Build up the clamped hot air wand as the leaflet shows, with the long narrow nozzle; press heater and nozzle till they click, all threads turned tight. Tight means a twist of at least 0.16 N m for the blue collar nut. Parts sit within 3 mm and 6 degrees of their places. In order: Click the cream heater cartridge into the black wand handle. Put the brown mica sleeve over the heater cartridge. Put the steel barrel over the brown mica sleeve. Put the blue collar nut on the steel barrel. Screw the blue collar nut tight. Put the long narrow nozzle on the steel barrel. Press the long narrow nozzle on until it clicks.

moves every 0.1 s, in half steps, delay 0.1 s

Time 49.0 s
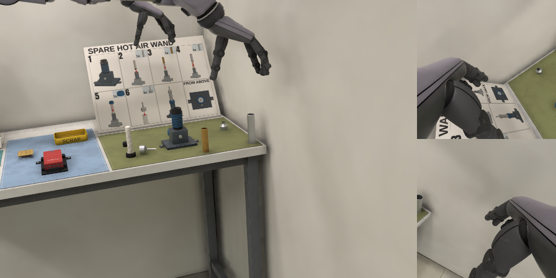C517 R512555556500600500595500531096t515488623i526605624m505606625r484606622l460602603e413491527 L451548674500600500405500469096t515512623i526395624m505394625r484394622l460398603e357498629

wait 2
Lr501511501l500502501
Lr504542494l505524507
Lr505563467l511553495
Lr504552447l512561467
Lr501523457l507539453
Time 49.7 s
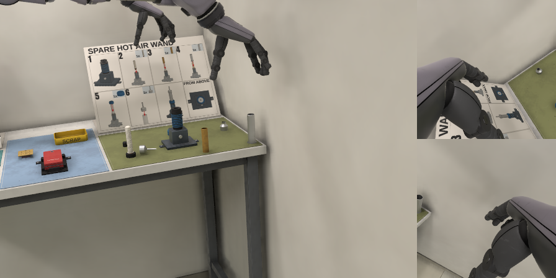C517 R512555556500600500595500531096t515488623i526605624m505606625r484606622l460602603e413491527 L451548674500600500405500469096t515512623i526395624m505394625r488436614l466424610e357498629

Lr500504478l502511465
Lr500501493l499498485
Lr500500495l500499494
L498500502
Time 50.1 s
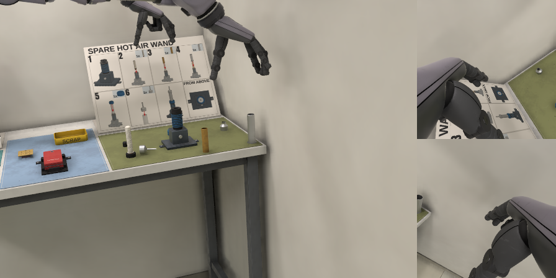C517 R512555556500600500595500531096t515488623i526605624m505606625r484606622l460602603e413491527 L451548674500600500405500469096t515512623i526395624m505394625r489461570l473462563e357498629

L496500504r500499498 B500499499
L492500507 B501498498
L491500509500498500500 B502496497
L487500513 B502495496
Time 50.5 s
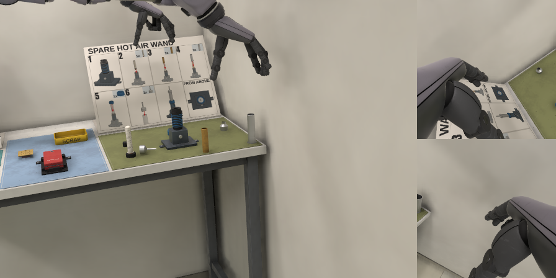C517 R512555555500600500595500531096t515488623i526605624m505606625r484606622l460602603e413491527 L451548675500600500405500469096t515512623i526395624m505394625r489460566l473462560e357498629

L485500515500498500500 B502494495
L479500519500498500500 B503493495
L477500520500498500500 B503492494
L476500524500496500500 B504491493
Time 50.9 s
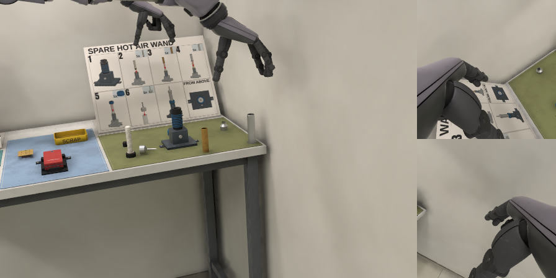C517 R514556551500600500596500529096t515488623i526605624m505606625r484606622l460602603e415491524 L451548675500600500405500469096t515512623i526395624m505394625r489460566l473462560e356497630

L472500526 B504490492
L470500530500496500500 B504489491
L466500530 B504489490
L464502533500496500500 B505488490
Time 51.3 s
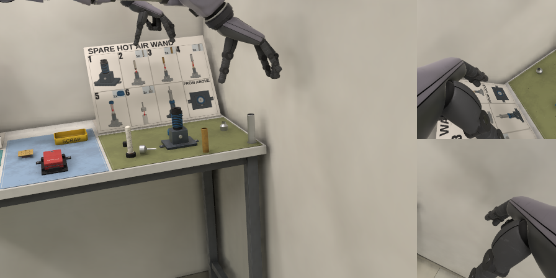C517 R517555544500600500596500527096t515488623i526605624m505606625r484606622l460602603e417491519 L451548675500600500405500469096t515512623i526395624m505394625r489460566l473462560e355495632

L462500537500496500500 B506487490
L462500535500496500500 B506486489
L458500537500496500500 B506486488
L457500539500494500500 B506485488
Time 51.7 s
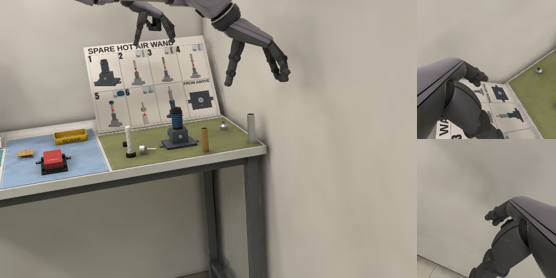C517 R520555534500600500597500524096t515488623i526605624m505606625r484606622l460602603e420491512 L451548675500600500405500469096t515512623i526395624m505394625r489460566l473462560e354492634

L459500541500494500500 B506485488
L457500541500494500500 B506485487
L455500541500496500500 B506485487
L453500543500496500500 B506484487
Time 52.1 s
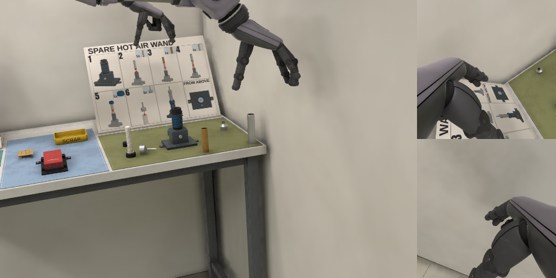C517 R524555523500600500598500520096t515488623i526605624m505606625r484606622l460602603e423491504 L451548675500600500405500469096t515512623i526395624m505394625r489460566l473462560e354486637

L455500543500494500500 B506484487
L457500541500494500500 B506484487
L455500543500496500500 B506484488
L457500541500496500500 B506485488
